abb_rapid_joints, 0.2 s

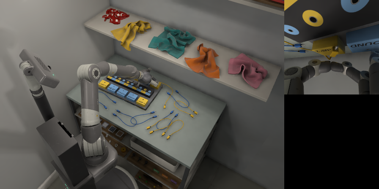R joints -56 39 -38 101 -56 16 0, 759 202 68, 74 -18 -64, 24 97 0, 0, tips 0 -12 155, 30 104 173, 0 7 157, -30 109 170. Torso joints 603. Base. Camera -233 -691 1381, 46 48 -74, 73 -69 0
MoveAbsJ [-56.0,39.1,-38.3,101.1,-55.7,15.8,-0.4], vmax, fine, tool0;
g_MoveTo 0.0;
Set_thumb [0.0,-12.2,155.2];
Set_index [30.3,103.8,173.0];
Set_middle [0.0,6.6,156.7];
Set_ring [-30.3,108.9,169.6];
Set_torso [602.6];
Set_base [0.0,0.0,0.0];

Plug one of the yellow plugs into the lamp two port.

MoveAbsJ [-54.9,37.1,-36.7,100.7,-55.8,18.0,-3.1], vmax, fine, tool0;
Set_thumb [0.0,-8.8,153.3];
Set_index [30.3,106.9,170.9];
Set_middle [0.0,1.4,153.8];
Set_ring [-30.3,112.1,167.4];
Set_torso [588.6];
